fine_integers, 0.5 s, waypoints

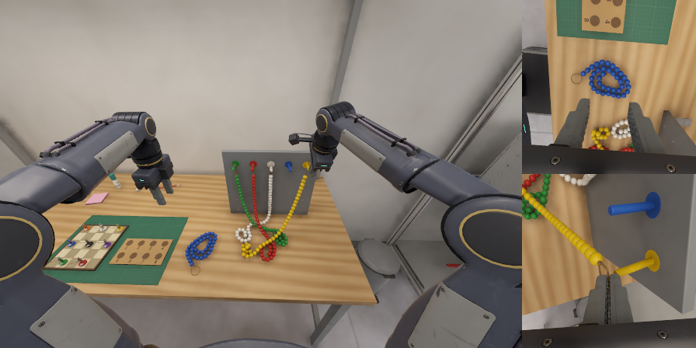R 570 -143 326, 38 1 -92, 92 2 38, 2. L 441 328 295, 1 0 -100, 100 2 1, 40. Base. Camera 60 6 671, 81 5 -59, 6 -100 0
56962,-14344,32585,19824,20330,4064,230,44139,32838,29488,21940,22429,63,4037,0,0,0

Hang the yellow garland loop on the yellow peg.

61302,-14288,32872,19813,20300,4096,0,44095,32885,29494,21937,22426,56,4037,22,41,-4
